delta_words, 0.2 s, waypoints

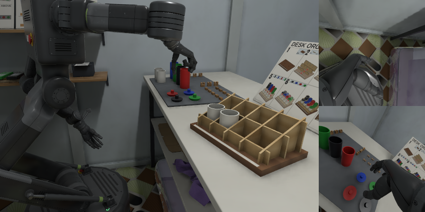R 106 197 1013, 0 99 16, 93 -6 37, 68, tips 15 6 124, 24 88 125, 6 89 125, -10 41 66, -22 39 59. L -376 681 1220, 81 48 -32, 22 -77 -60, 96, tips 15 12 123, 21 -106 124, 4 -106 125, -13 -107 122, -28 -104 102. Base. Camera 1091, 0 34 94, 100 1 0

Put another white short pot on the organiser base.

R left 22 up 1 away 69 tipaway 1 ccw 6 open 1t500500500i500501500m500500500r500500500l500500500 L right 0t500500500i500500500m500500500 B500500500
